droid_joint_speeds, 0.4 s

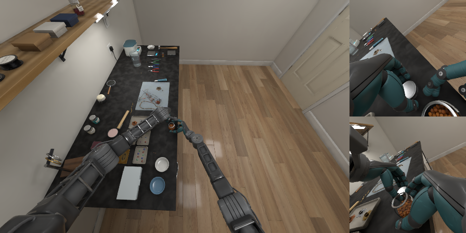R joints 30 -3 -36 45 96 -21 -13, 618 124 27, -1 91 -42, 100 1 1, 66, tips 15 7 125, 24 88 126, 6 87 125, -10 40 66. L joints 44 19 -53 60 18 -54 47, 689 178 15, 0 1 -100, -99 -13 0, 53, tips 15 -13 124, 21 -80 126, 4 -80 125, -12 -82 122. Torso joints 459. Base. Head 13 57. Camera 228 16 771, 53 13 -84, 23 -97 0

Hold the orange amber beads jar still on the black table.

[0.00, 0.00, 0.00, 0.00, 0.00, 0.00, 0.00, 0.38, 0.000, 0.008, 0.000, 0.000, -0.008, 0.000, 0.000, -0.014, 0.000, 0.000, 0.000, 0.000, 0.00, 0.00, 0.00, 0.01, 0.00, 0.00, 0.00, 0.54, 0.000, -0.013, 0.000, 0.000, 0.012, 0.000, 0.000, 0.013, 0.000, 0.000, 0.012, 0.000, 0.000, 0.000, 0.000, 0.000, 0.00, 0.00]
